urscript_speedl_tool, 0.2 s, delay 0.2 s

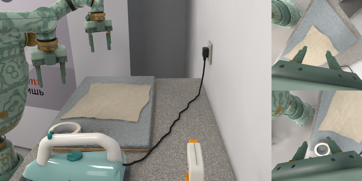R -299 345 984, -4 100 9, 93 0 38, 65. L -166 315 1323, 4 99 -10, 92 0 38, 65. Camera 527, -1 37 93, 100 4 0

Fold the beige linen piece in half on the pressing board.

speedl(in_tool([0.010, 0.018, 0.152, -0.12, 0.15, 0.88]), a=5) # right
rq_move(167) # right
speedl(in_tool([0.110, -0.073, 0.175, 0.12, -0.15, 0.83]), a=5) # left
rq_move(167) # left
